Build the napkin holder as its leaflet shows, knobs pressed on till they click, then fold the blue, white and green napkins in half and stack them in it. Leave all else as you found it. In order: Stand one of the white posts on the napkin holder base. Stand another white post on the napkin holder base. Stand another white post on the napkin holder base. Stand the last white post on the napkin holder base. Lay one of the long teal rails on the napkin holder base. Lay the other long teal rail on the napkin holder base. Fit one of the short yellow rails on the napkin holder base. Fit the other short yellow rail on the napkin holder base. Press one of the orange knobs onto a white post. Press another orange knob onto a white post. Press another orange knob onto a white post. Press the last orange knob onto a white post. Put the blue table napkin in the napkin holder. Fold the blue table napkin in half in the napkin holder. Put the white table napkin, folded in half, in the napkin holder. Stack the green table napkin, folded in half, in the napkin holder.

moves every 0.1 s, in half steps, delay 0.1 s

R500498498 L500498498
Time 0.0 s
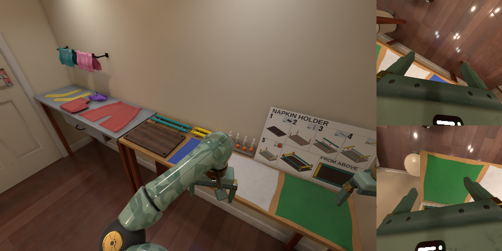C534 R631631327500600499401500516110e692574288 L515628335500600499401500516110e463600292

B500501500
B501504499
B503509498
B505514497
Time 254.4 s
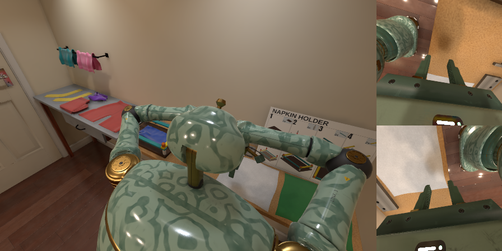C534 R546647372499600500449500414040e604588332 L503647401499600500550500586040e432602420

R558518457500498498500 L560518455
R558518457 L560518455e572512504
R558518457 L560518457e575514498
R560520457498500500503 L560518457500500498503e574512494
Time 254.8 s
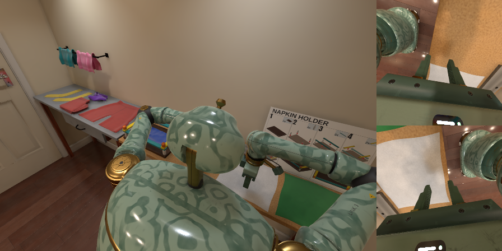C534 R560651363500600501450500414040e615592319 L517651391499600500550500586040e449603422

R558520459 L560518455
R555518461 L558518457
R546514467500500498500 L546516465498500500500
R533510475 L532510477
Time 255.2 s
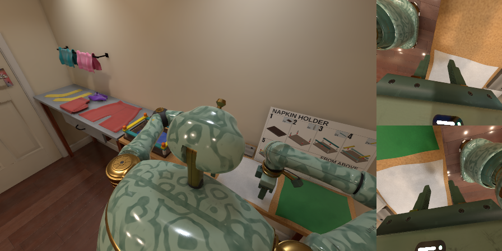C534 R572655354499600500450500414043e623598305 L530655381499600501550500586043e466605419

R516504487 L516504489
hold
hold
hold
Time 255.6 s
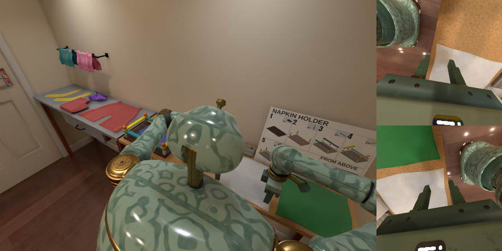C534 R576656352500600500450500414043e625599299 L533656379499600500550500586043e471605418

R500512498505500497494 L506512503507500495494
R502526498511500494500 L509526506511500494500
R502536498 L506536503507500495500
R500540498 L502540500
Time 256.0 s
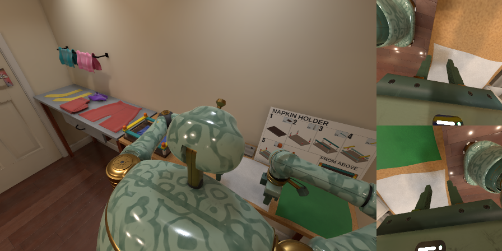C534 R576659352502600504450505414037e625601298 L534659380502600504550495586037e472607418

R498540500 L500538500e500538500
R500536500 L500536500e500536498
R500530500 L498532500e498528498
R498524500 L498524500e498520498
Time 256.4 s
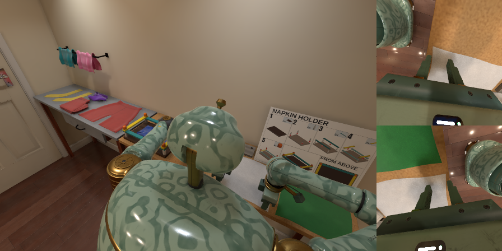C534 R576668352503600505450506414037e626607298 L535668380503600505550494586037e472615418

R498518498 L498518500e500514498
R500512498 L500512498e500512498
R500508500 L500508498
R500508500 L500508500
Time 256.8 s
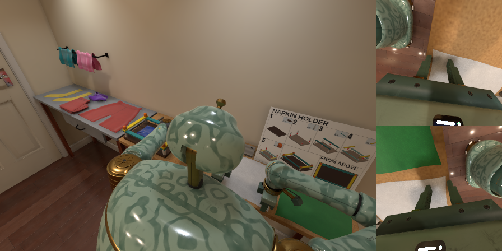C534 R576673351503600505450506414037e626610298 L534672380503600505550494586037e472618417

hold
hold
R502506502498500502496 L502506500500500502496
R501506504498500502492 L502506502497500504492
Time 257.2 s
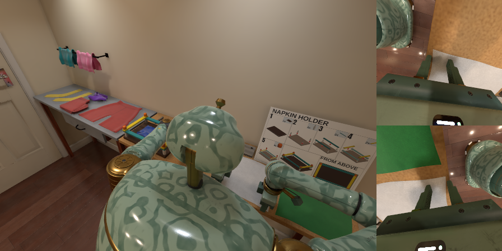C534 R576673351503600505450505414036e626610299 L534673380503600505550495586037e471619417

R503506505 L503506505
R505504507502500500494 L503504507500498500495
R505504509 L505504509
R505504509502502498496 L505504507502500498496
